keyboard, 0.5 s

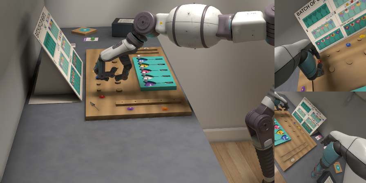R -13 413 2168, 0 100 0, -88 0 -47, 119, tips 21 -14 152, 30 130 154, 6 130 155. L -94 625 1542, -6 100 4, 99 5 14, 8, tips 24 -38 133, 26 -79 136, 9 -54 93. Camera 696, 0 40 92, 100 0 0

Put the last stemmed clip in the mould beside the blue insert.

L> a54 f25 s86 q23
